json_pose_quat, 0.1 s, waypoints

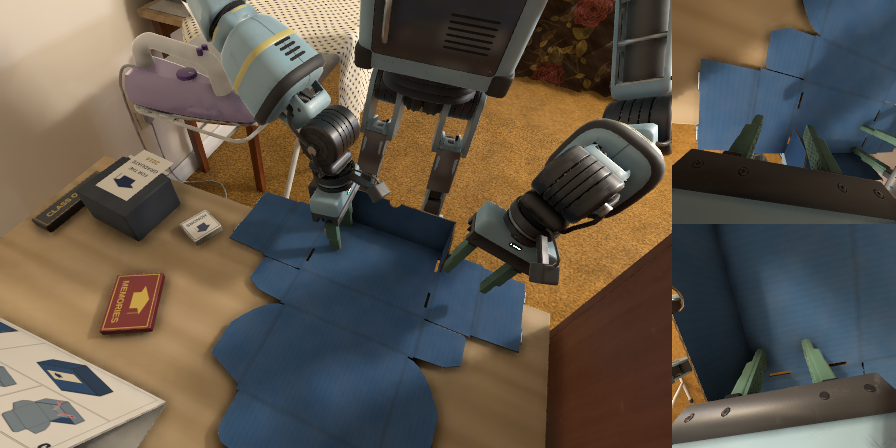R 427 -65 16, 5 16 -99, 100 -4 5, 50. L 473 163 67, 13 -28 -95, -7 -96 28, 56. Base. Camera 838 43 565, -60 -17 -78, -33 94 4
{"right": {"position": [0.427, -0.065, 0.016], "rotation": [0.040, -0.718, -0.690, -0.076], "gripper": 0.050}, "left": {"position": [0.473, 0.163, 0.067], "rotation": [0.142, 0.987, -0.026, 0.071], "gripper": 0.056}, "base": [0.000, 0.000, 0.000]}

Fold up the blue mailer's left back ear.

{"right": {"position": [0.426, -0.065, 0.003], "rotation": [0.022, -0.718, -0.689, -0.094]}, "left": {"position": [0.492, 0.167, 0.077], "rotation": [0.150, 0.983, -0.019, 0.102], "gripper": 0.075}}
